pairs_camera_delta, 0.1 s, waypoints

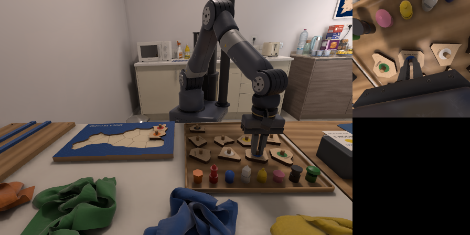R 265 108 569, 4 91 41, -100 1 7, 10. Base. Camera 1170, -4 -91 -40

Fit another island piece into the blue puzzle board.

position x=-1 y=-14 z=-6 rotation rx=-0.1 ry=+0.0 rz=-0.1 grip=-10 | base forward=+0 left=+0 turn_left=+0.0
